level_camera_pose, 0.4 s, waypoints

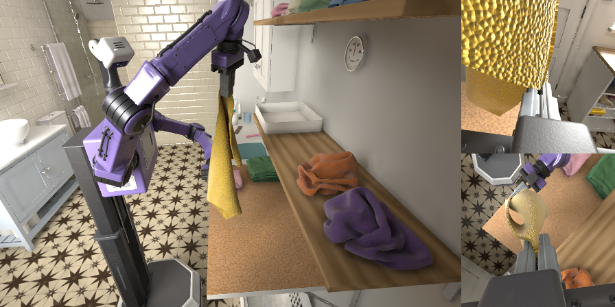R -17 170 713, -8 96 26, 53 -18 83, 7. L -94 548 734, -2 20 -98, -100 0 2, 4. Base. Camera 1647, -2 47 88, 100 3 0
R496543428492596526553482583007 L477637434498520402400500502004 B500500500

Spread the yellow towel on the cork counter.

R496548425495597526560483578004 L476640442500530405400501501004
